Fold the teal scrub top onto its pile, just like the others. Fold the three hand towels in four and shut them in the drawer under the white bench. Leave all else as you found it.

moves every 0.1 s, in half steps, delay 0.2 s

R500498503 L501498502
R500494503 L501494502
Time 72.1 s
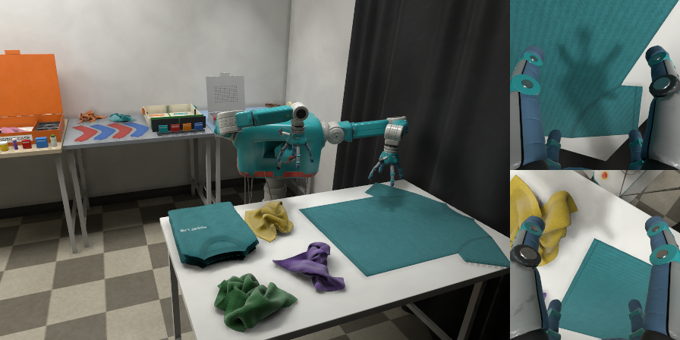C523 R549645630500600500600500504126t500427623i572500623m500572623r428500623e479604628 L657668643500600500400500495126t500573623i573500623m500427623r427500623e684625709

R500488503e502500499 L498488501e500492500
R500480500e503496498 L498480501e500480500
R500472500e503488498 L500472503e500470503
R500464503e503480500 L501464502e500460503
R500458503e503474500 L500458500e498452504
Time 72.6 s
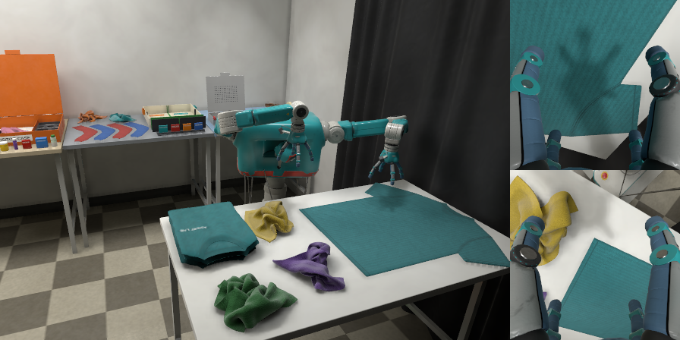C523 R549642630500600500600500504126t500427623i572500623m500572623r428500623e479603628 L657665643500600500400500495126t500573623i573500623m500427623r427500623e684621709

R501452502e504468502 L498450501e497448502
R501446502e505464504 L500446503e498446504
R500448503e502464503 L500450503e498448504
R498458501e501468502 L501458502e498452504
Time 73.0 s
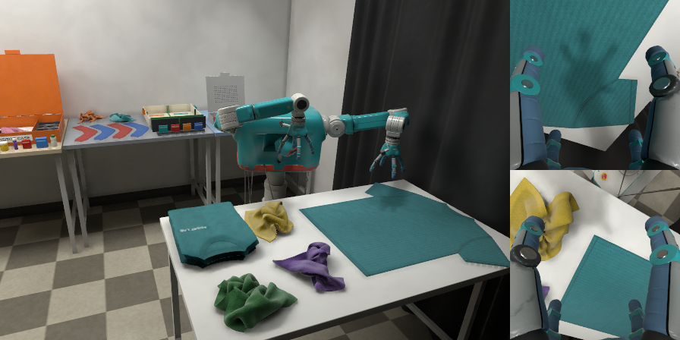C523 R549632630500600500600500504126t500427623i572500623m500572623r428500623e480596629 L657655642500600500400500495126t500573623i573500623m500427623r427500623e684610709

R500462500e501470502 L500462500e500456503
R501460502e501466502 L500460500e498454501
R500460503e501464502 L498458501e500452503
R500458503e501464502 L500456503e500450503
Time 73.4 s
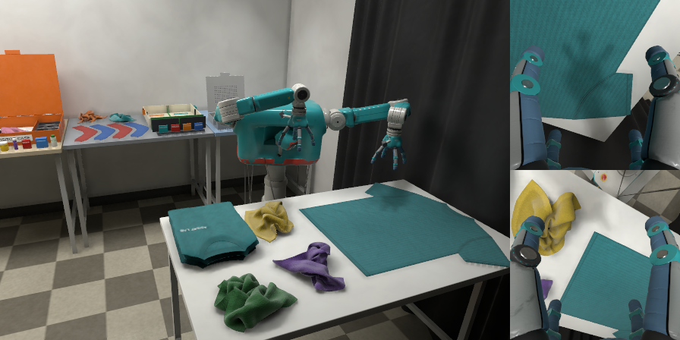C523 R549623630500600500600500504126t500427623i572500623m500572623r428500623e480589629 L657646642500600500400500495126t500573623i573500623m500427623r427500623e683600710

R500454500e501464502 L500456503e500450503
R500452500e501462502 L500454500e498452501
R500456503e501464502 L498456501e500456500
R500456503e501464502 L498454501e500458500
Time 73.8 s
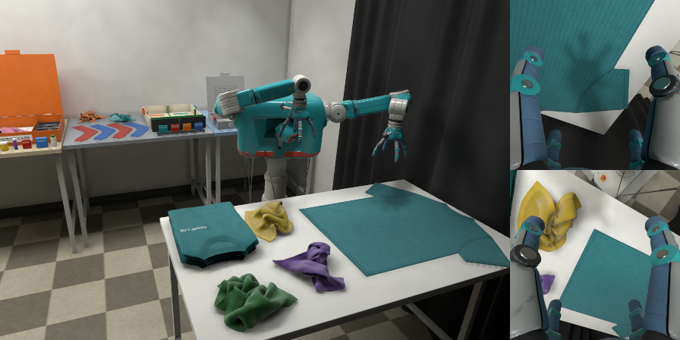C523 R549614630500600500600500504126t500427623i572500623m500572623r428500623e480580629 L657637643500600500400500495126t500573623i573500623m500427623r427500623e683589710

R500460500e500466500 L501460502e500462500
R500458500e500464500 L501458502e500462500
R500458503e500464500 L498458501e500462500
R500458503e500466500 L498458501e500462500
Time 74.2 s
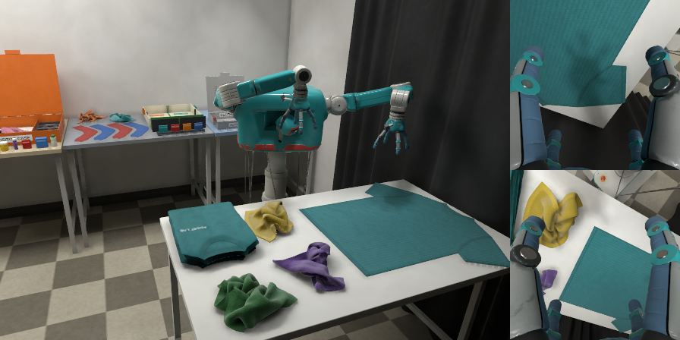C523 R549606630500600500600500504126t500427623i572500623m500572623r428500623e481573630 L657629643500600500400500495126t500573623i573500623m500427623r427500623e683580710

R500460503e502468499 L500460503e500464500
R501456502e503464500 L501456502e500462500
R501458502e503464500 L500458500e500462500
R500460500e500466500 L500462500e500464500
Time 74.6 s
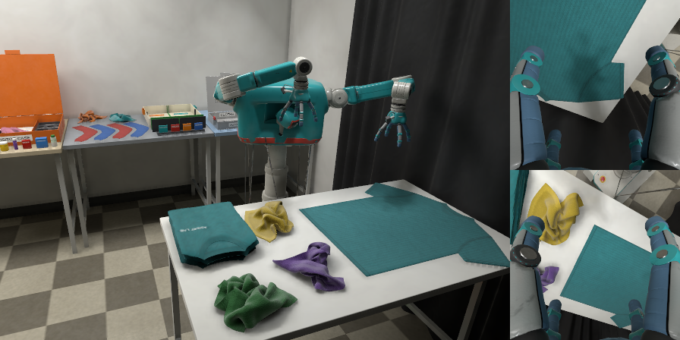C523 R549597630500600500600500504126t500427623i572500623m500572623r428500623e481565630 L657620643500600500400500495126t500573623i573500623m500427623r427500623e683572710

R498462501e500468500 L498462501e500464500
R498464501e500470500 L500462503e500466500
R500466503e502472499 L500464503e500466500
R501462502e502470499 L501464502e500464500
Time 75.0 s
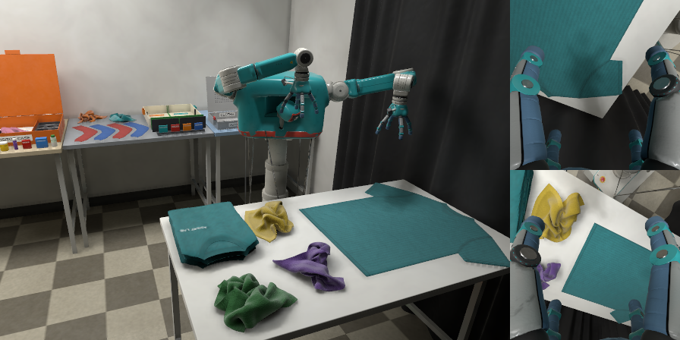C523 R549588630500600500600500504126t500427623i572500623m500572623r428500623e481558630 L657611643500600500400500495126t500573623i573500623m500427623r427500623e683564710

R501460502e502468499 L500460500e500462500
R498458501e502466499 L500458500e500460500
R498458501e502466499 L500458503e500460500
R501456502e502464499 L500456503e500458500
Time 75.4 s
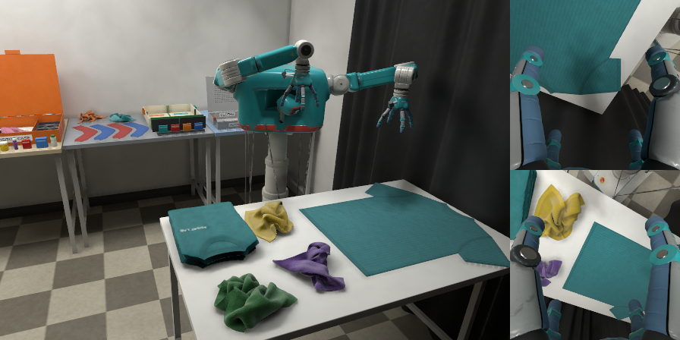C523 R549581630500600500600500504126t500427623i572500623m500572623r428500623e482551630 L657604642500600500400500495126t500573623i573500623m500427623r427500623e683556710

R501458502e502466499 L500458503e500456500
R500464503e500470497 L500464500e500456500
R500474503e500478497 L500474500e500464500
R500482503e502488499 L498482501e500478500
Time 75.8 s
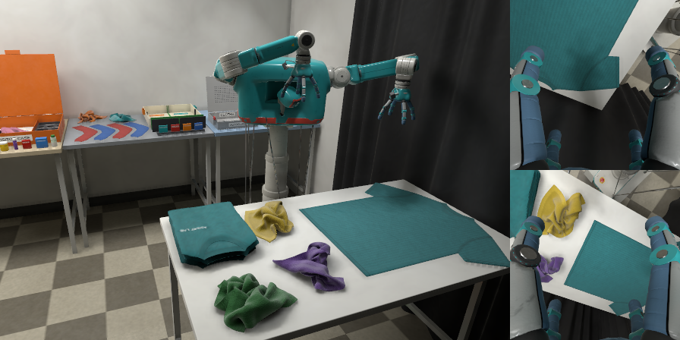C523 R549573630500600500600500504126t500427623i572500623m500572623r428500623e482544629 L657596643500600500400500495126t500573623i573500623m500427623r427500623e683547710

R501488502e500496500 L500488503
Re500502500
hold
hold
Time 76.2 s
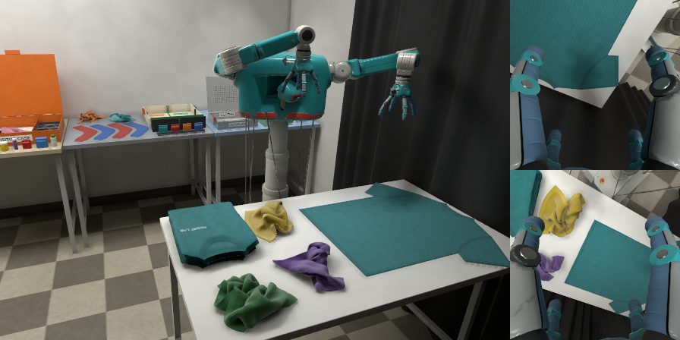C523 R549570630500600500600500504126t500427623i572500623m500572623r428500623e482542629 L657593643500600500400500495126t500573623i573500623m500427623r427500623e683543710

E496500
E478501
E454502
E436504
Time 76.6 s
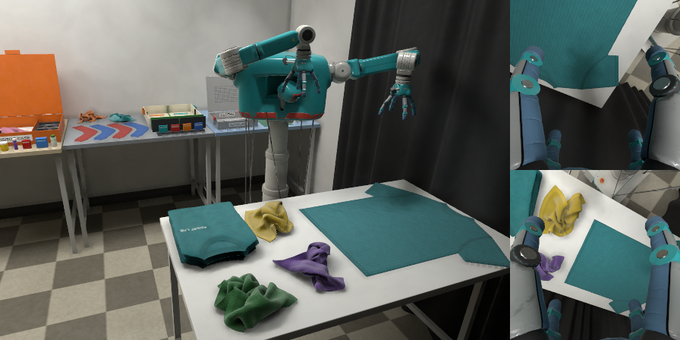C523 R549570630500600500600500504126t500427623i572500623m500572623r428500623e482542629 L657593642500600500400500495126t500573623i573500623m500427623r427500623e683543710

E438503
R499498501
hold
hold
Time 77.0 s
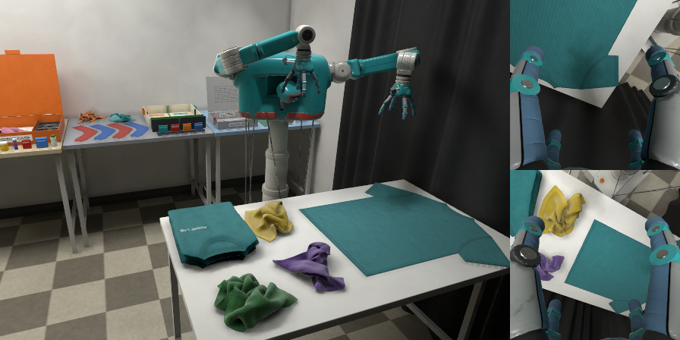C523 R549570630500600500600500504126t500427623i572500623m500572623r428500623e482542629 L657593642500600500400500495126t500573623i573500623m500427623r427500623e683543710

hold
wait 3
E496501
E478502
E449505
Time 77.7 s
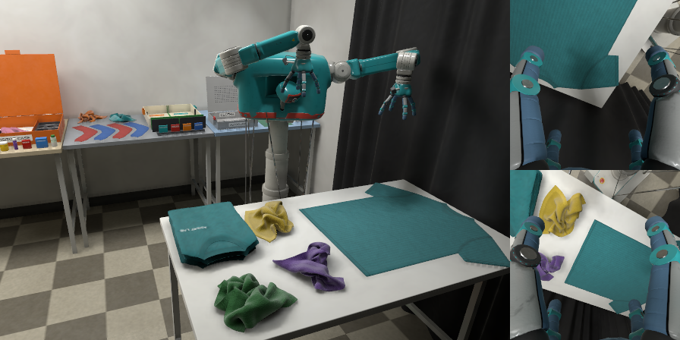C523 R549570630500600500600500504126t500427623i572500623m500572623r428500623e482542629 L657593642500600500400500495126t500573623i573500623m500427623r427500623e683543710

E415507
E386510
E366511
E359512
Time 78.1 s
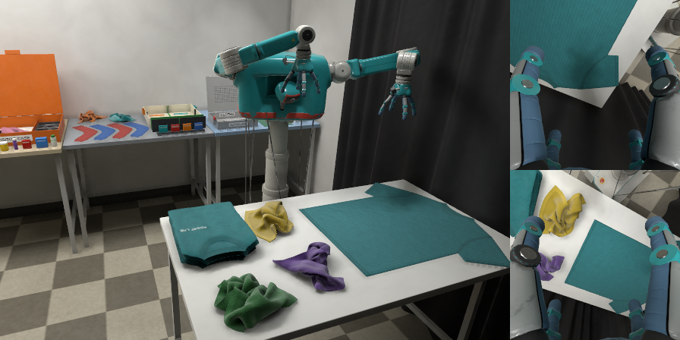C523 R549570630500600500600500504126t500427623i572500623m500572623r428500623e482542629 L657593642500600500400500495126t500573623i573500623m500427623r427500623e683543710

L500498502 E365511
E384510
E416507
E451504
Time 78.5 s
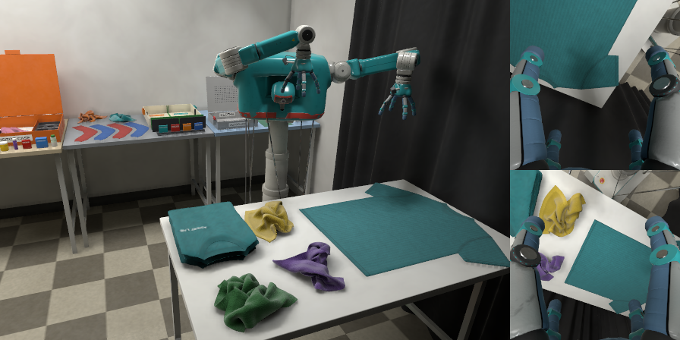C523 R549570630500600500600500504126t500427623i572500623m500572623r428500623e482542629 L657593642500600500400500495126t500573623i573500623m500427623r427500623e683543710

hold
hold
hold
hold
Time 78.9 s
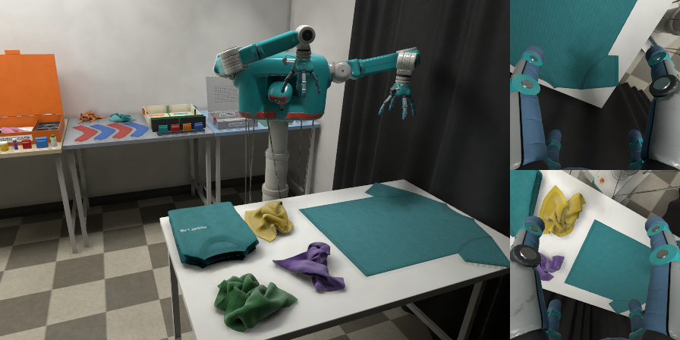C523 R549570630500600500600500504126t500427623i572500623m500572623r428500623e482542629 L657593642500600500400500495126t500573623i573500623m500427623r427500623e683543710

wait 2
E504501
E520506
E548514
E581524
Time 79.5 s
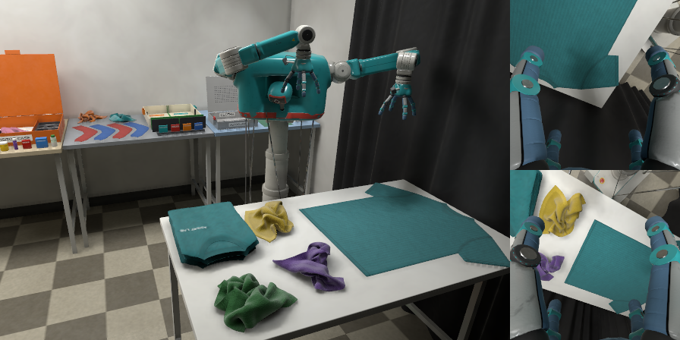C523 R549570630500600500600500504126t500427623i572500623m500572623r428500623e482542629 L657593642500600500400500495126t500573623i573500623m500427623r427500623e683543710

E612533
E636540
E649544
E651545
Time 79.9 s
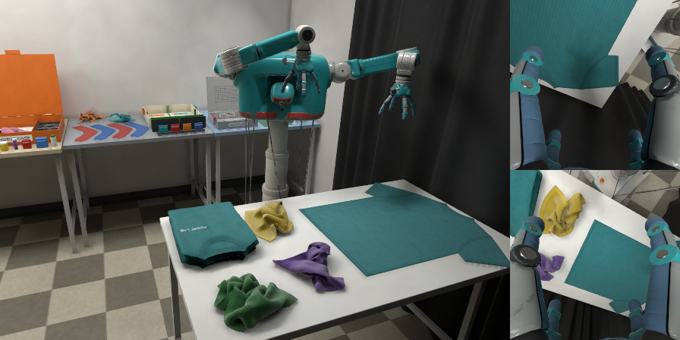C523 R549570630500600500600500504126t500427623i572500623m500572623r428500623e482542629 L657593642500600500400500495126t500573623i573500623m500427623r427500623e683543710

E641542
E619535
E588526
E553516
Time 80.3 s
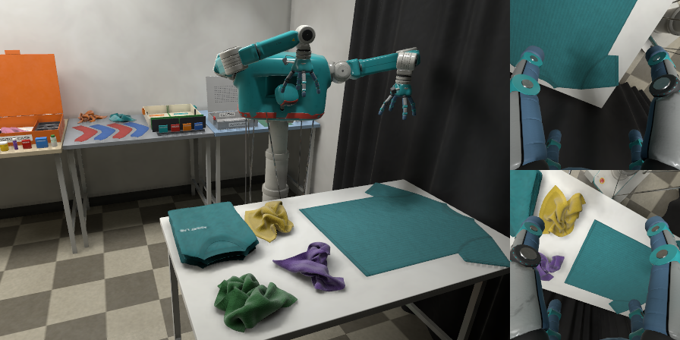C523 R549570630500600500600500504126t500427623i572500623m500572623r428500623e482542629 L657593642500600500400500495126t500573623i573500623m500427623r427500623e683543710

hold
hold
hold
hold
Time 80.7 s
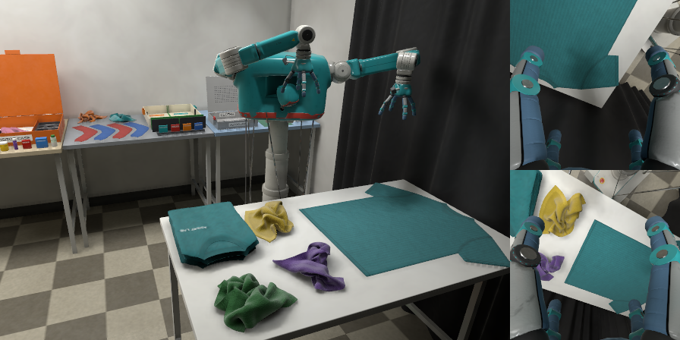C523 R549570630500600500600500504126t500427623i572500623m500572623r428500623e482542629 L657593642500600500400500495126t500573623i573500623m500427623r427500623e683543710

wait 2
E498498
E481482
E453456
E424429
E410416
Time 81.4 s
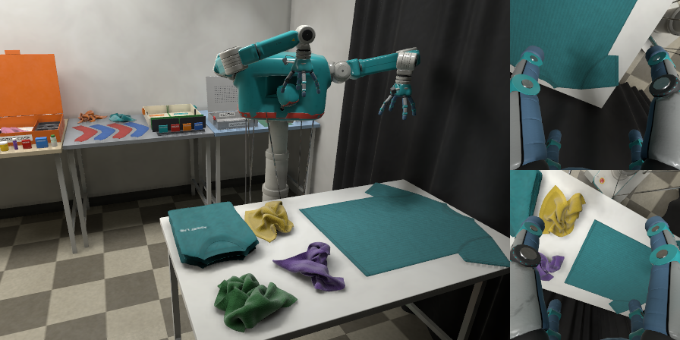C523 R549570630500600500600500504126t500427623i572500623m500572623r428500623e482542629 L657593642500600500400500495126t500573623i573500623m500427623r427500623e683543710

E417423
E445449
hold
hold
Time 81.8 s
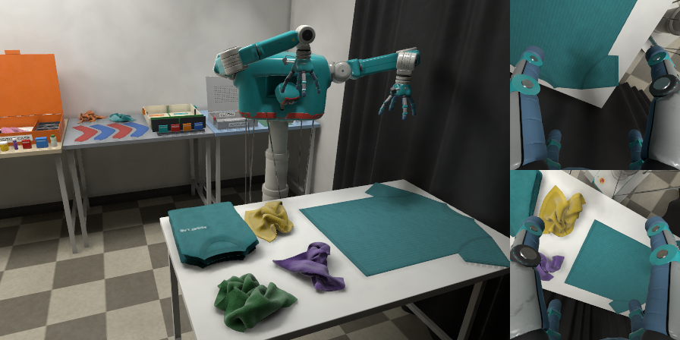C523 R549570630500600500600500504126t500427623i572500623m500572623r428500623e482542629 L657593642500600500400500495126t500573623i573500623m500427623r427500623e683543710

hold
hold
hold
hold
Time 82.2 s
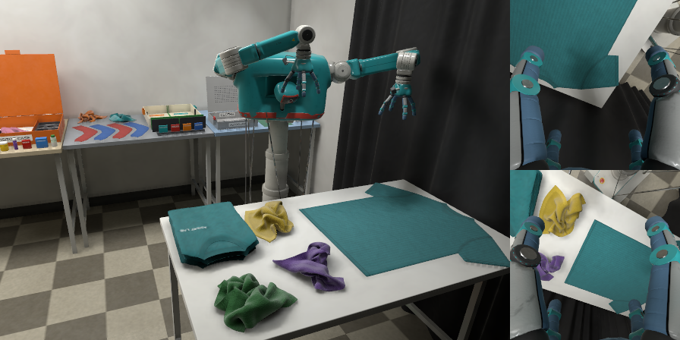C523 R549570630500600500600500504126t500427623i572500623m500572623r428500623e482542629 L657593642500600500400500495126t500573623i573500623m500427623r427500623e683543710

hold
Li504500498r496500498
Li511500494r489500494
Li516500491r484500491
Li519500488r481500488
hold
Li509500493r491500493
hold
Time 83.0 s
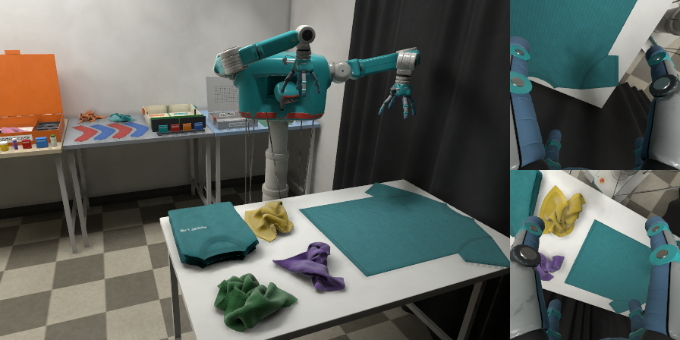C523 R549570630500600500600500504126t500427623i572500623m500572623r428500623e482542629 L657593642500600500400500495126t500573623i590500614m500427623r410500614e683543710

hold
hold
Ri504500498r496500498
Ri512500494r488500494
Ri512500494r488500494
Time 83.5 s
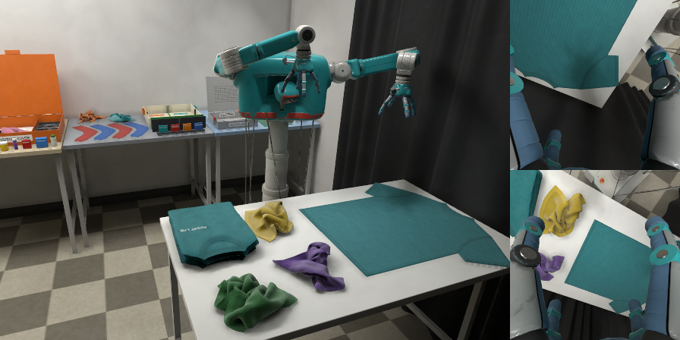C523 R549570630500600500600500504126t500427623i573500623m500572623r427500623e482542629 L657593642500600500400500495126t500573623i596500609m500427623r404500609e683543710

Ri518500488r482500488
Ri515500489r485500489
hold
hold
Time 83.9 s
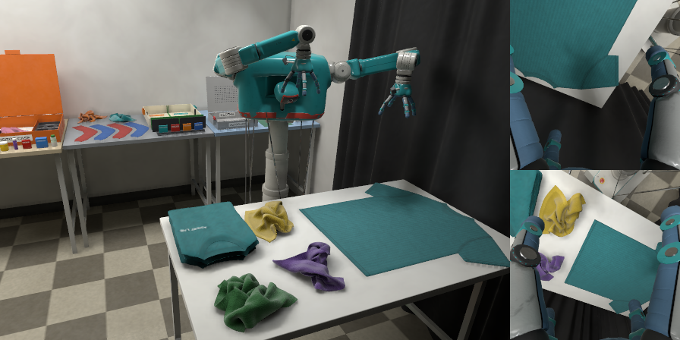C523 R549570630500600500600500504126t500427623i590500613m500572623r410500613e482542629 L657593642500600500400500495126t500573623i596500609m500427623r404500609e683543710

Ri502500499r498500499
Ri501500499r499500499
R499502502 L499504502
R499514502e503524499 L499514502e500512500
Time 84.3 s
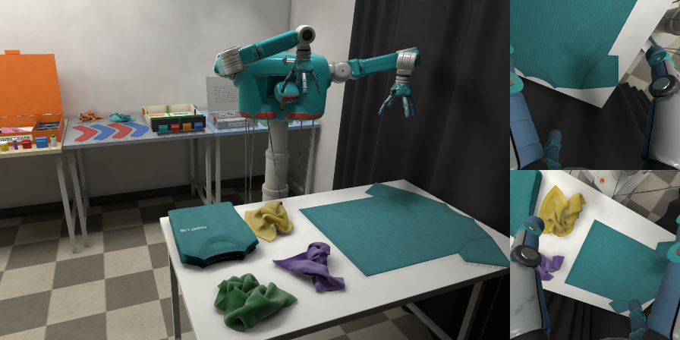C523 R549570630500600500600500504126t500427623i596500608m500572623r404500608e482542629 L657593642500600500400500495126t500573623i596500609m500427623r404500609e683543710

R499526502i502500498r498500498e504540500 L499526502e497524501
R501536503e504550500 L502536501e497536501
R502542501i503500497r497500497e503552499 L502544501e499542502
R501552503i503500497r497500497e501558498 L499552502e500544500
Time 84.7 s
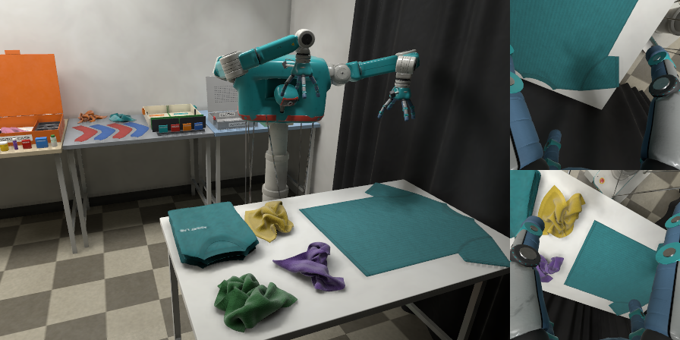C523 R549577630500600500600500504126t500427623i594500610m500572623r406500610e483549629 L657600642500600500400500495126t500573623i596500609m500427623r404500609e682548710

R499552502i503500497r497500497e501556498 L499550502e500542500
R499544502e501550498 L499542502e500540500
R499536502e501542498 L499536502e500536500
R499530502e500538500 L499532502e500532500
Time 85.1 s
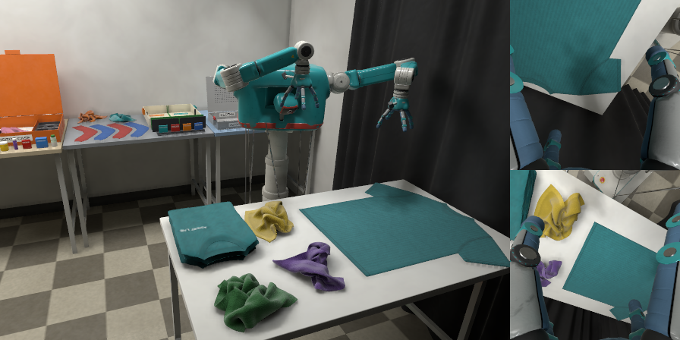C523 R549588630500600500600500504126t500427623i594500611m500572623r406500611e483561628 L657610642500600500400500495126t500573623i596500609m500427623r404500609e682557710

R499530502e500538500 L501530503e497532501
R499536502e502542501 L499536502e497536501
R499542502e501548498 L499544502e498540499
R500540500e501546498 L500540500e500538500
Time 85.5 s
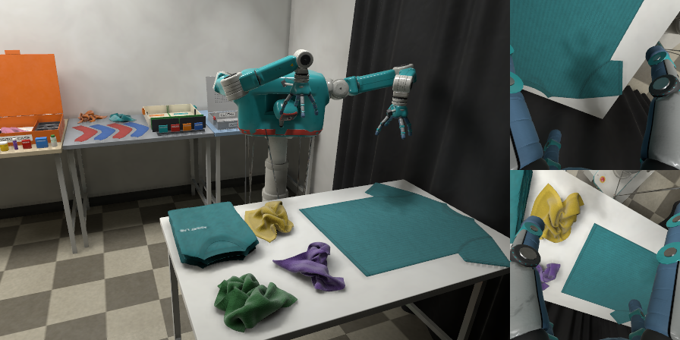C523 R549596630500600500600500504126t500427623i594500611m500572623r406500611e483570628 L657619643500600500400500495126t500573623i596500609m500427623r404500609e682564710

R500536500e501542498 L500534500e498534499
R501538503e503544499 L499536502e497534501
R501540503e503548499 L499542502e497538501
R499542502e501550498 L501544503e497538501
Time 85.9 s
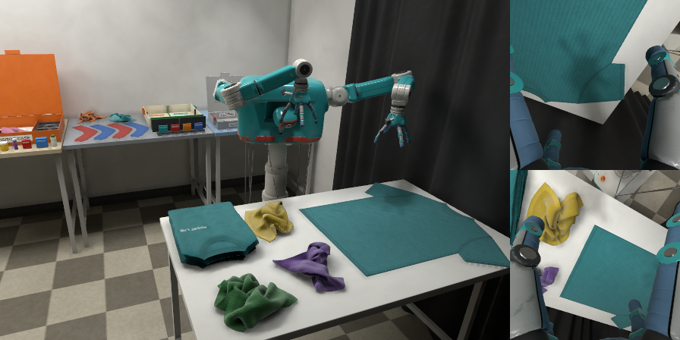C523 R549605630500600500600500504126t500427623i594500611m500572623r406500611e484579628 L657628642500600500400500495126t500573623i596500609m500427623r404500609e682572710

R499544502e501550498 L501542503e497536501
R499540502e501548498 L499540502e497532501
R501534503e503542499 L499534502e496528500
R501526503e503536499 L500524500e493522501
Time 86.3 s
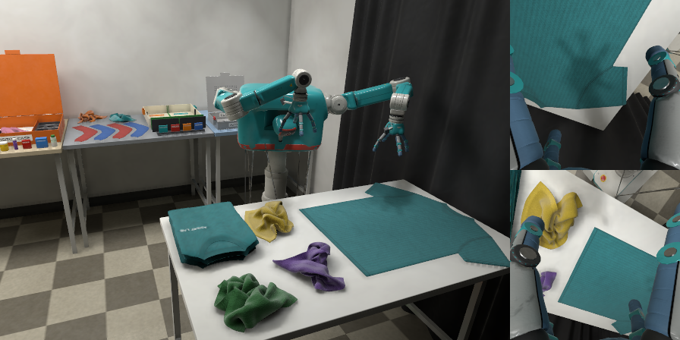C523 R549614630500600500600500504126t500427623i594500611m500572623r406500611e484590628 L657637643500600500400500495126t500573623i596500609m500427623r404500609e681580711

R499514502e503522499 L499514502e495512502
Le497504501
hold
hold
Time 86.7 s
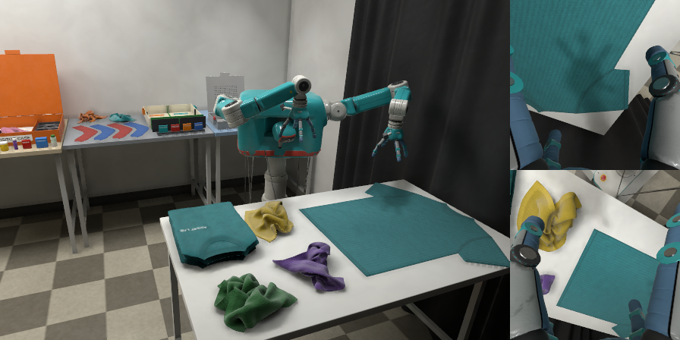C523 R549617630500600500600500504126t500427623i594500611m500572623r406500611e485595628 L657640643500600500400500495126t500573623i596500609m500427623r404500609e680583711

hold
hold
R502504501t500506500i503500498m500494500r497500498 L502502510t500494500m500506500
R506510500500498500500t500512500m500488500e496492500 L505504519500498500500t500488500m500512500
R509518499500496500500t500512500e491486501 L507506531500496500500t500489500m500512500
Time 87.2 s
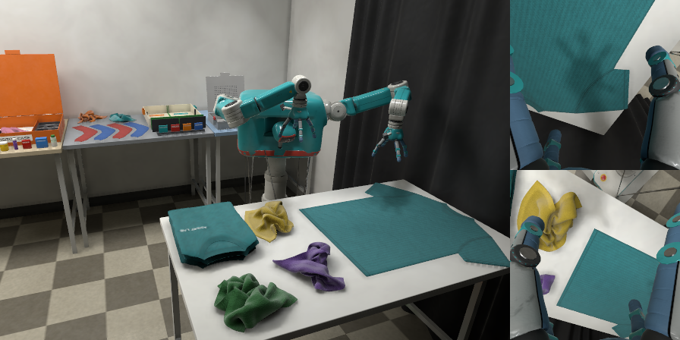C523 R549617630500600500600500504126t500429623i594500610m500571623r406500610e485595627 L657640643500600500400500495126t500572623i596500609m500429623r404500609e679580712

R510522496500494500500t500510499m500490499e497486501 L507510540500496500500t500490500m500511500
R515528495500494500500t500507500m500490500e497492501 L512514548500494500500t500493500m500511500
R517534496500494500500t500505500m500489500e499490502 L512518555500494500500t500494500m500511500
R515538495498494499500t500505500m500488500e499490502 L511518557500494500500t500495500m500511500
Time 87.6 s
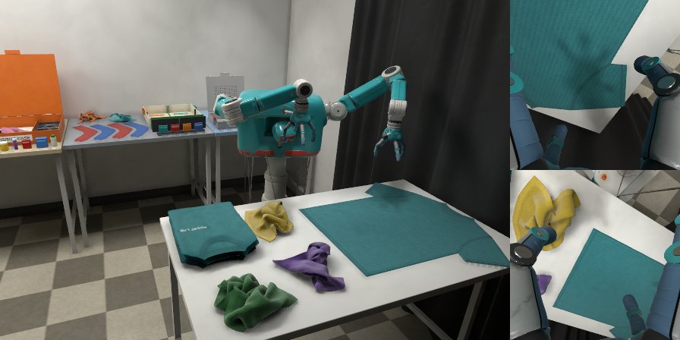C523 R552624629500600500600500508099t500443623i596500608m500556623r404500608e484592628 L659643652500600500400500491098t500557624i596500609m500445624r404500609e671564718

R516538494498492499500t500506500m500489500e499492502 L512520555500492500500t500494500m500511500
R516540494500492500500t500507500m500489500e506494502 L513522553500492500500t500493500m500511500
R518542494500492500500t500508500m500488500 L513524553500494500500t500492500m500512500
R517544496500492500500t500508500m500488500 L513526553500494500500t500492500m500512500e488494530
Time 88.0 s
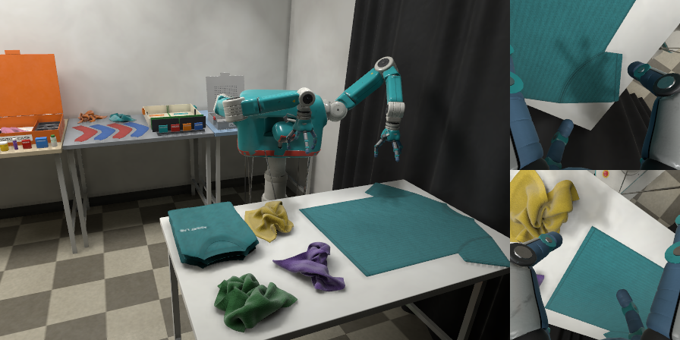C523 R555631627500600500599500513082t500449623i596500608m500544623r404500608e485590628 L661648662500600500401500486081t500551624i596500609m500456624r404500609e664557724

R515546495500492500500t500508500m500488500 L511526552500492500500t500492500m500512500e493500527
R515546495500492500500t500509500m500489500 L512530550500492500500t500492500m500508500
R515548495501492498500t500512500m500494500 L512532550500492500500t500488500m500506500
R513552495499492497500t500512500m500496500 L511534548502492501500t500487500m500505500
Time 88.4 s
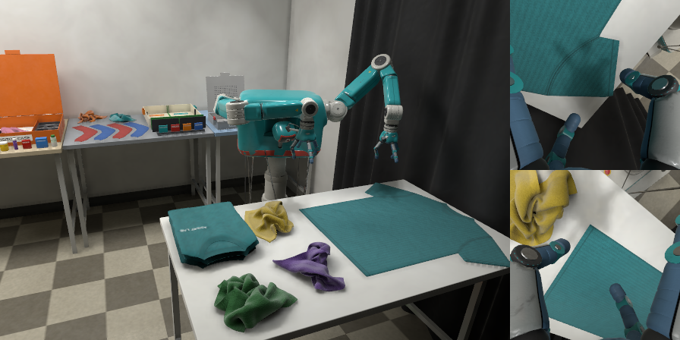C523 R559643626500600500598500520055t500461623i596500608m500530623r404500608e488595628 L664655675500600499402500480057t500540624i596500609m500469624r404500609e661555730

R513554495498492499500t500504500m500497499 L509534545502492501500t500495499m500503499
R514556497500490500500t500506498i498500502m500488496r502500502 L509536541500490500500t500493498i498500502m500513496r502500502
R512556496500490500500t500504500i499500500m500499500r501500500 L508538538500490500500t500496500i501500500m500501500r499500500
R510556498500490500500t500507498i499500501m500493498r501500501 L506538533500492500500t500493499i499500501m500507498r501500501
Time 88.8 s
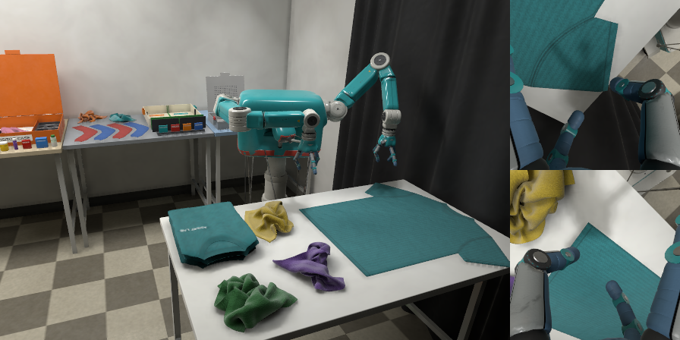C523 R562655625500600500596500527039t500470623i596500609m500523622r404500609e490602628 L666663684500600500404500473039t500529622i595500609m500477622r405500609e659554730

R508554497498492499500t500512497i497500503m500488495r503500503 L506538528500492500500t500489497i496500504m500512495r504500504
R507556499500494500500t500500501i501500499m500504501r499500499 L504540526500494500500t500500501i500500499m500496501r500500499
R507556499500494500500i501500499r499500499 L503540523500494500500t500503501
R507556499 L503542519i503500497r497500497
